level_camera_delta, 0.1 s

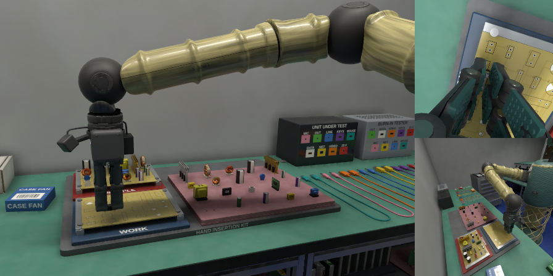R -187 278 623, 0 100 0, -35 0 94, 8. Camera 359, 1 23 97, 100 -3 0

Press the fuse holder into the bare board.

R498512498500500500492
